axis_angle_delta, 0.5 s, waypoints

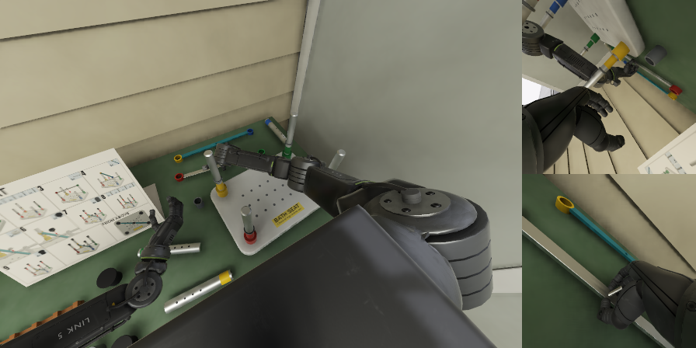R 628 -121 6, 0 0 -100, 99 -14 0, 6, tips 14 25 90, 15 52 92, 5 37 56, -8 34 51, -18 33 46. L 438 113 174, 99 13 4, -13 99 2, 42, tips 13 -12 104, 18 -67 105, 4 -67 105, -10 -67 102, -23 -68 92. Base. Camera 116 -35 649, 49 -28 -82, -49 -87 0

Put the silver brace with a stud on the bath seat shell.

right position: 0.1 0.0 5.4; gripper: 0.0; thumb: 0.1 0.7 -0.3; index: 0.2 -0.7 -0.4; middle: 0.0 0.1 -0.4; ring: 0.0 0.1 -0.4; little: 0.0 0.2 -0.4
left position: 0.0 0.0 0.0; rotation: 0.96 -0.27 0.02 0.1; gripper: 4.3; thumb: 0.0 0.0 0.0; index: 0.0 0.0 0.0; middle: 0.0 0.0 0.0; ring: 0.0 0.0 0.0; little: 0.0 0.0 0.0
base: 0.0 0.0 0.0
